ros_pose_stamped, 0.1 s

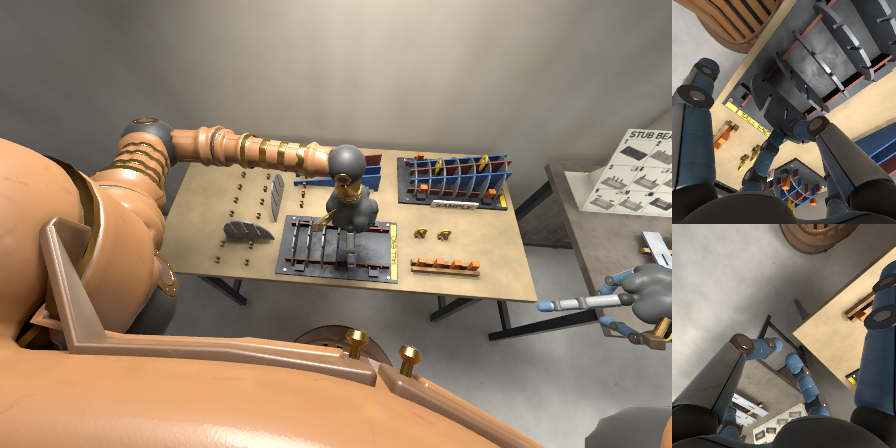R 378 -517 247, 0 0 -100, 97 23 0, 14, tips 0 -17 179, 144 0 159, 0 17 179, -143 0 160. L 465 74 150, 2 -12 -99, -19 97 -12, 0, tips 0 8 177, 118 0 176, 0 -9 178, -115 0 177. Base. Head 17 62. Camera 97 17 868, 45 14 -88, 29 -96 0
right_pose: {position: {x: 0.3780, y: -0.5167, z: 0.2468}, orientation: {x: -0.619, y: -0.786, z: -0.001, w: 0.001}}
right_gripper: {position: 0.0143}
right_thumb: {thumb_x: 0.0000, thumb_y: -0.0172, thumb_z: 0.1787}
right_index: {index_x: 0.1443, index_y: -0.0002, index_z: 0.1592}
right_middle: {middle_x: -0.0002, middle_y: 0.0168, middle_z: 0.1788}
right_ring: {ring_x: -0.1429, ring_y: -0.0001, ring_z: 0.1604}
left_pose: {position: {x: 0.4653, y: 0.0736, z: 0.1503}, orientation: {x: -0.098, y: 0.993, z: -0.060, w: 0.004}}
left_gripper: {position: 0.0000}
left_thumb: {thumb_x: 0.0000, thumb_y: 0.0078, thumb_z: 0.1774}
left_index: {index_x: 0.1185, index_y: -0.0003, index_z: 0.1763}
left_middle: {middle_x: -0.0004, middle_y: -0.0090, middle_z: 0.1779}
left_ring: {ring_x: -0.1154, ring_y: 0.0001, ring_z: 0.1771}
base: {forward: 0.0000, left: 0.0000, turn_left: 0.000}
head: {pan: 0.297, tilt: 1.075}

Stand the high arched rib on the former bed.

right_pose: {position: {x: 0.3782, y: -0.5168, z: 0.2467}, orientation: {x: -0.619, y: -0.786, z: -0.001, w: 0.000}}
right_gripper: {position: 0.0150}
right_thumb: {thumb_x: 0.0000, thumb_y: -0.0179, thumb_z: 0.1790}
right_index: {index_x: 0.1469, index_y: 0.0003, index_z: 0.1565}
right_middle: {middle_x: -0.0002, middle_y: 0.0173, middle_z: 0.1793}
right_ring: {ring_x: -0.1469, ring_y: 0.0000, ring_z: 0.1564}
left_pose: {position: {x: 0.4649, y: 0.0744, z: 0.1465}, orientation: {x: -0.095, y: 0.994, z: -0.057, w: 0.007}}
left_thumb: {thumb_x: 0.0000, thumb_y: -0.0183, thumb_z: 0.1576}
left_index: {index_x: 0.1181, index_y: -0.0003, index_z: 0.1764}
left_middle: {middle_x: -0.0003, middle_y: 0.0288, middle_z: 0.1460}
left_ring: {ring_x: -0.1157, ring_y: 0.0001, ring_z: 0.1769}
head: {pan: 0.296, tilt: 1.075}
